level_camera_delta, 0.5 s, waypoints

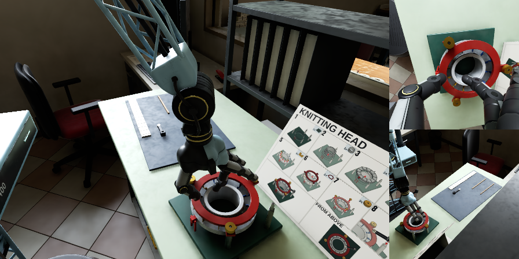R 31 493 435, 12 99 4, 92 -12 37, 34, tips 0 -30 175, 30 125 157, 0 28 178, -30 124 157. Base. Camera 632, 0 57 82, 100 0 0

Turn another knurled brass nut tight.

R520499467500410500500t500501500i500499500m500501500r500499501 B500500500
